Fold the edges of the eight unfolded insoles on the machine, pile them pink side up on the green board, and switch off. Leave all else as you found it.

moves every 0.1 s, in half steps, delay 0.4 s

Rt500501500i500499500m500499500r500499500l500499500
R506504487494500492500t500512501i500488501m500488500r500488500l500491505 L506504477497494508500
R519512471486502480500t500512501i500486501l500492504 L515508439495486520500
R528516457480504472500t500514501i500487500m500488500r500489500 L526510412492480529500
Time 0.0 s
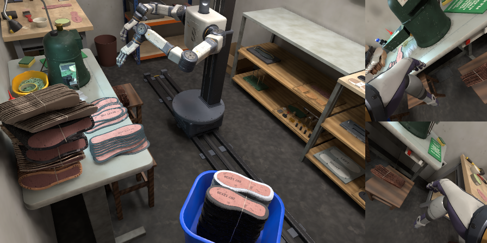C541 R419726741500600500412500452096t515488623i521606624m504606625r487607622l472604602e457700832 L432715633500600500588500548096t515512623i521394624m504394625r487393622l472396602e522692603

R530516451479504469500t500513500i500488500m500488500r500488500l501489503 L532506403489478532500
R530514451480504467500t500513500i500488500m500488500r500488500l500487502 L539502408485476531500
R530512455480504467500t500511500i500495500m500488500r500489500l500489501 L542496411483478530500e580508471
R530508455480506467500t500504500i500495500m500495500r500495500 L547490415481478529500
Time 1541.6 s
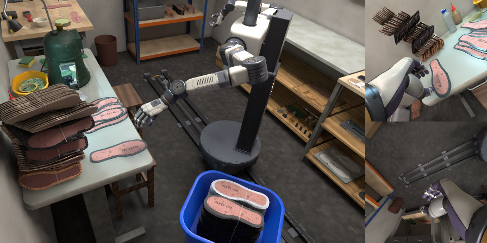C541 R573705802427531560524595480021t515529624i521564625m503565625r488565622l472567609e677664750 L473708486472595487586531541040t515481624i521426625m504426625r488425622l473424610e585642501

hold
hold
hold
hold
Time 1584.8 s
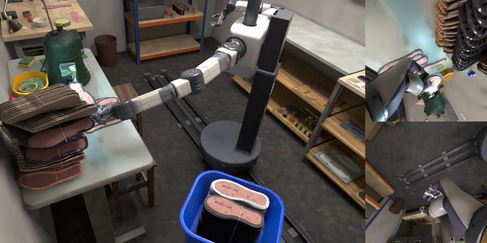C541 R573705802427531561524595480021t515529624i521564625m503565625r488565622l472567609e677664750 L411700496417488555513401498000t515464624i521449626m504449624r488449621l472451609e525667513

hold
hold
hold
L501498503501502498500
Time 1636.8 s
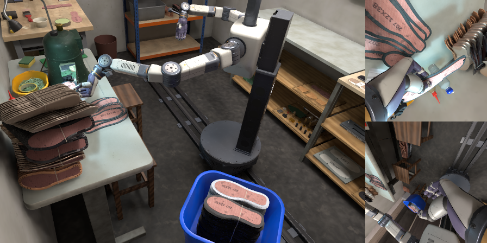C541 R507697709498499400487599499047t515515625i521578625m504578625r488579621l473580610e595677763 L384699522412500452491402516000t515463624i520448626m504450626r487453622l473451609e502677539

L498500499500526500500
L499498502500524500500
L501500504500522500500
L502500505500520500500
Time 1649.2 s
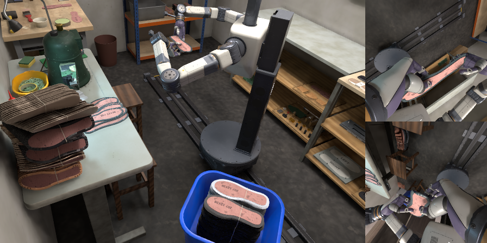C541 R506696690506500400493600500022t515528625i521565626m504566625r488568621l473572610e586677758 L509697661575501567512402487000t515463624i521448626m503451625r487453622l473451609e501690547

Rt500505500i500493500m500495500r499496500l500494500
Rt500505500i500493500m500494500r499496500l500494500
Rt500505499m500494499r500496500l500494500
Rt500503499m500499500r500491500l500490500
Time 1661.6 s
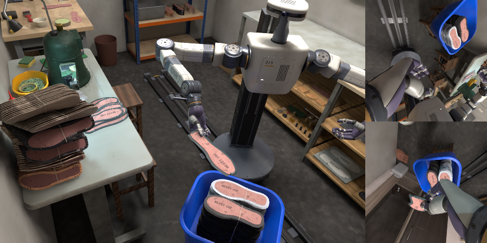C541 R532697459527500404498600499000t516538625i521551626m504553624r487548621l472549610e491664580 L689697484408501538506402517040t515481624i521426626m504426625r488425621l472424609e767681547

R391502557501550498500
R392502562501550498500e511500548
R394500567498550499500t504517493i500495498e512508544
R397500572498550499500e513506541
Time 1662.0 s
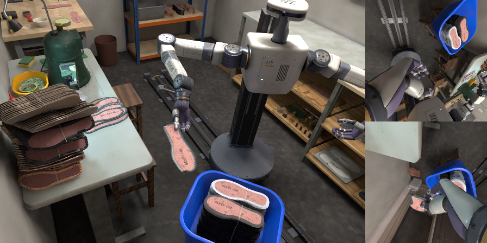C541 R507697467493500400498600500000t516538625i521552626m504553624r487548621l472549610e492663592 L689697484408501538506402517040t515481624i521426626m504426625r488425621l472424609e767681547

R403500577498550499500
R406502582500550500500
R410500587500550500500
R416500589500552500500
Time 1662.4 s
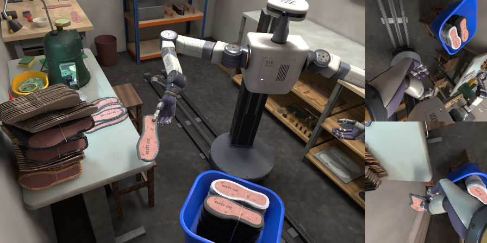C541 R483697480459500409499600500000t516538625i521552626m504553624r487548621l472549610e495663601 L689697484408501538506402517040t515481624i521426626m504426625r488425621l472424609e767681547

R418500596498554499500
R424502596498554499500e510508525
R430502605498554499500
R439502604500554500500
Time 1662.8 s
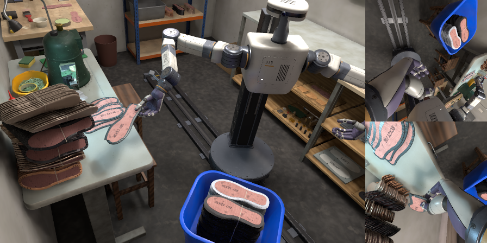C541 R461698499428500430499600500000t516538624i522551626m504553624r487548621l472549610e498663610 L689697484408501538506402517040t515481624i521426626m504426625r488425621l472424609e767681547

R446500606500556500500
R448500601500554500500
R440500576498546499500
R427500538498534499500e487508476
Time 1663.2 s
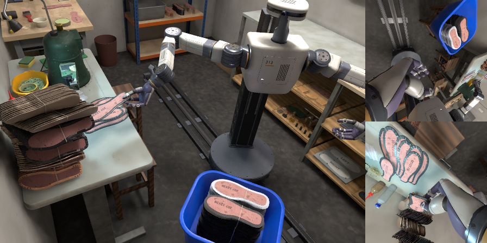C541 R447698517410499457500600499000t516538624i522551626m504553624r487548621l472549610e500664614 L689697484408501538506402517040t515481624i521426626m504426625r488425621l472424609e767681547

R410500492500520500500e473510448
R403502462e468508427
R432500464
R472500482
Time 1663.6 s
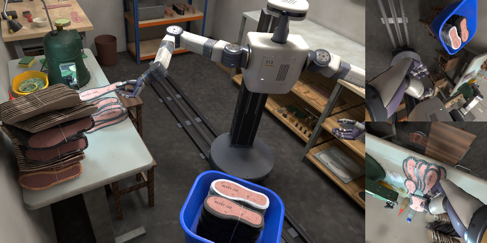C541 R435698538400500491500600499000t516538624i522551626m504553624r487548621l472549610e501663617 L689697484408501538506402517040t515481624i521426626m504426625r488425621l472424609e767681547

hold
hold
R503502499500500500500
R501502498
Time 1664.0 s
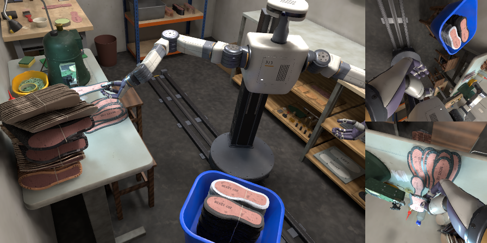C541 R418698535400500501500600499000t516538624i522551626m504553624r487548621l472549610e496664605 L689697483408501538506402517040t515481624i521426626m504426625r488425621l472424609e767681547

hold
hold
hold
hold
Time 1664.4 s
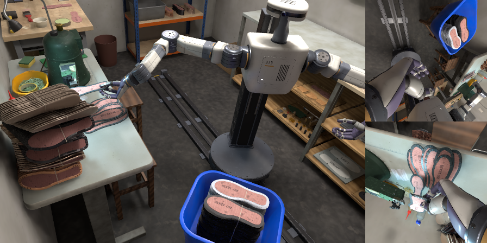C541 R418698535400500500500600499000t516538624i522551626m504553624r487548621l472549610e496664605 L689697484408501538506402517040t515481624i521426626m504426625r488425621l472424609e767681547

hold
hold
hold
hold
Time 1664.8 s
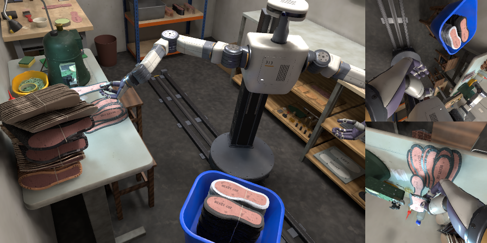C541 R418698534400500501500600499000t516538624i522551626m504553624r487548621l472549610e496664605 L689697484408501538506402517040t515481624i521426626m504426625r488425621l472424609e767681547

hold
hold
R475500498499500504500
R449502493498502506500
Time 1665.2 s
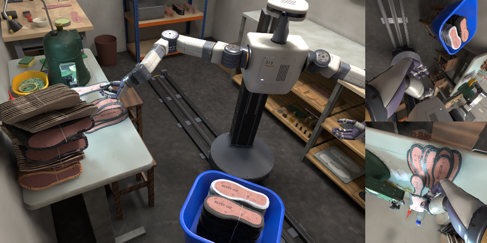C541 R418698534400500501500600499000t516538624i522551626m504553624r487548621l472549610e496664605 L689697484408501538506402517040t515481624i521426626m504426625r488425621l472424609e767681547

R435504492497502508500
R436504490497502508500
R437500493495502507500
R438500491495502507500
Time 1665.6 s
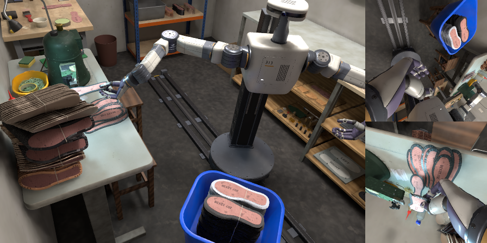C541 R415698534400498501498600499000t516538624i522551626m504553624r487548621l472549610e495664603 L690697484408501538506402517040t515481624i521426626m504426625r488425621l472424609e767681547

R438502491497502508500
R436502490
R438502489499500504500
R439500487
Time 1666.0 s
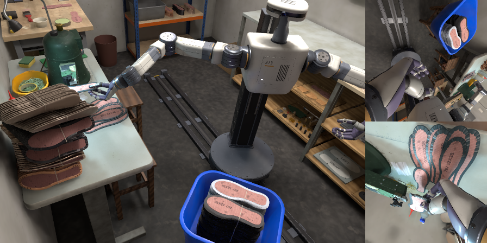C541 R402698532400494503494600496000t516538624i522551626m504553624r487548621l472549610e493665595 L689697484408501538506402517040t515481624i521426626m504426625r488425621l472424609e767681547

R439500485499500502500
R438500483
R438500483
R442498484
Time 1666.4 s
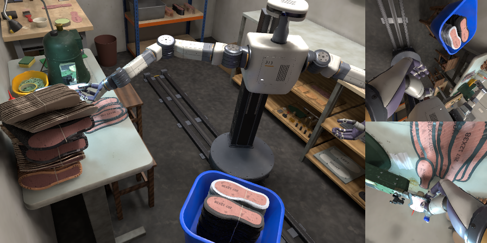C541 R391699531401491504490599495000t516538624i522551626m504553624r487548621l472549610e492665588 L689697484408501538506402517040t515481624i521426626m504426625r488425621l472424609e767681547

R463498491
hold
hold
hold
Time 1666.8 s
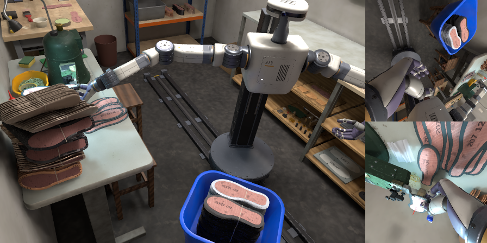C541 R378699527401490504490599495000t516538624i522551626m504553624r487548621l472549610e491667573 L689697484408501538506402517040t515481624i521426626m504426625r488425621l472424609e767681547

hold
hold
R499500502
R500500506500498500500t503517494i499494498
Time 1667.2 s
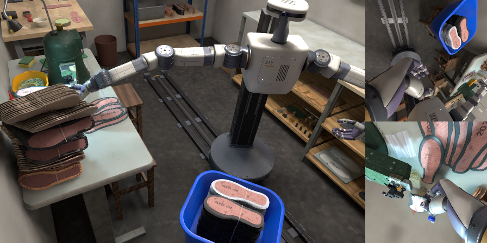C541 R374698526401490504490599495000t516538624i522551626m504553624r487548621l472549610e491668565 L689697484408501538506402517040t515481624i521426626m504426625r488425621l472424609e767681547

R498500512
R499500515500496500500
R499500515500494500500
R500500513
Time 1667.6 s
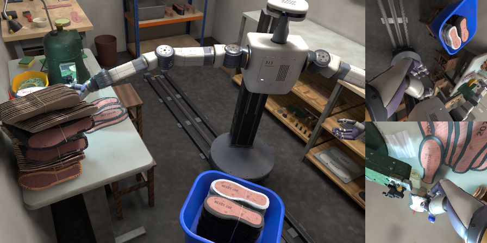C541 R374698527401490504490599495000t516538624i522551626m504553624r487548621l472549610e491668566 L689697484408501538506402517040t515481624i521426626m504426625r488425621l472424609e767681547

R500502506
R501504504500498500500
R500504506500496500500
R500502511500494500500
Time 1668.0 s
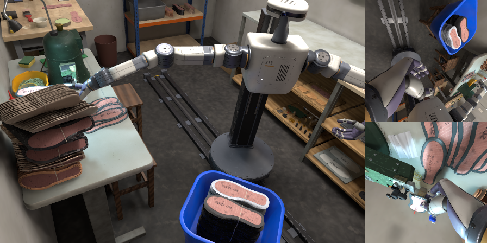C541 R373699529401490501490599495000t516538624i521551626m504553624r487548621l472549610e491667571 L689697484408501538506402517040t515481624i521426626m504426625r488425621l472424609e767681547

R500500513500494500500
R499500515500494500500
R500500513500492500500
R501500515500492500500
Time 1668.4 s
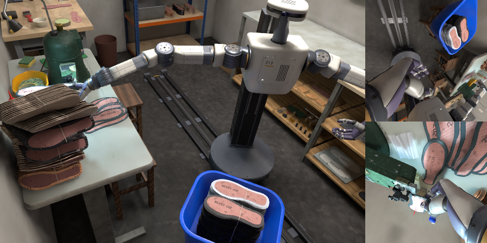C541 R373699530401490499490599495000t516538624i521551626m504553624r487548621l472549610e491667573 L689697484408501538506402517040t515481624i521426626m504426625r488425621l472424609e767681547

R502500513500492500500
R500500511500494500500
hold
hold
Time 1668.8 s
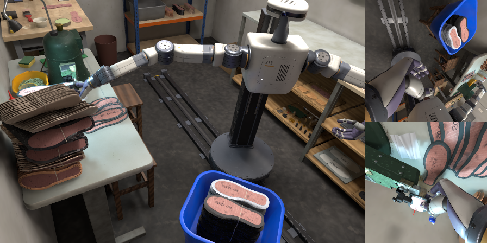C541 R373699532401490495490599494000t516538624i521551626m504553624r487548621l472549610e491666577 L689697484408501538506402517040t515481624i521426626m504426625r488425621l472424609e767681547

hold
hold
R503500503499498502500
R506502506
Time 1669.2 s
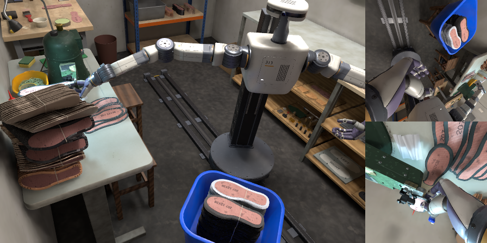C541 R374699534401490490491599494000t516538625i521551626m504553624r487548621l472549610e491666580 L689697484408501538506402517040t515481624i521426626m504426625r488425621l472424609e767681547

R508500507500500500500
R509500505500504500500
R511500500500506500500
R511500500500508500500e499506508
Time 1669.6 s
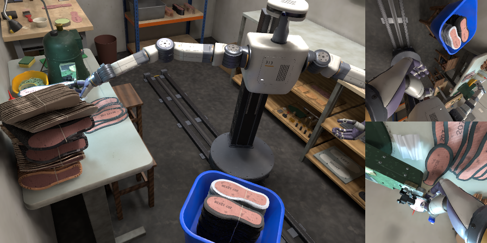C541 R374699534401490490490599494000t516538625i521551626m504553624r487548621l472549610e491665582 L689697484408501538506402517040t515481624i521426626m504426625r488425621l472424609e767681547

R514500503
R518500504
R519500507
R518500508500504500500
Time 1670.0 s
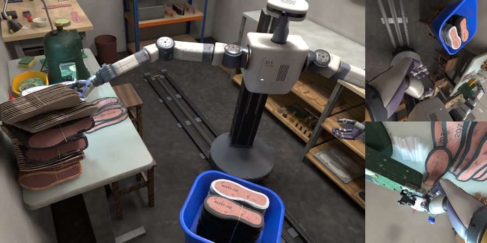C541 R376699535401490492490599494000t516538625i521551626m504553624r487548621l472549610e491665583 L689697484408501538506402517040t515481624i521426626m504426625r488425621l472424609e767681547

R515500505500514500500
R510500501500524500500
R506502496500530500500
R506502496500532500500
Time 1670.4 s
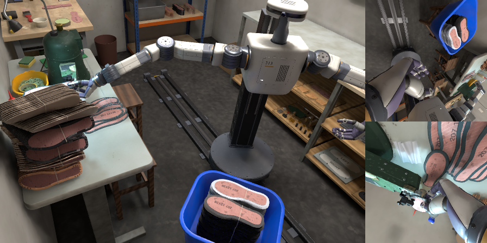C541 R379699536401490494490599494000t516538625i521551626m504553624r487548621l472549610e492665587 L689697484408501538506402517040t515481624i521426626m504426625r488425621l472424609e767682547

R508500496499534502500
R510500495499532502500
R514502496500526500500
R516500497500520500500
